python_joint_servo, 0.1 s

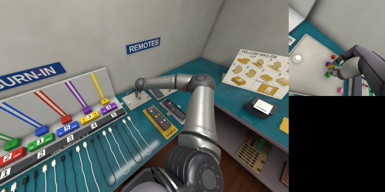R joints 118 61 44 99 -116 -48 68, 563 -298 65, 0 0 -100, 95 -30 0, 2, tips 12 28 105, 13 49 105, 6 37 58, -8 35 51. Torso joints 718. Base. Head -36 47. Camera 116 -48 590, 55 -40 -73, -59 -81 0
arm.servo_j([2.065, 1.060, 0.772, 1.720, -2.028, -0.833, 1.194])
arm.gripper.move(0.002)
arm.move_thumb(0.012, 0.028, 0.105)
arm.move_index(0.013, 0.049, 0.105)
arm.move_middle(0.006, 0.037, 0.058)
arm.move_ring(-0.008, 0.035, 0.051)
torso.move(0.718)
base.move(0.000, 0.000, 0.000)
head.move(-0.630, 0.817)

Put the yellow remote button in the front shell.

arm.servo_j([2.231, 1.402, 0.712, 1.926, -2.101, -0.931, 1.024])
arm.gripper.move(0.000)
arm.move_thumb(0.013, 0.034, 0.103)
arm.move_index(0.014, 0.044, 0.104)
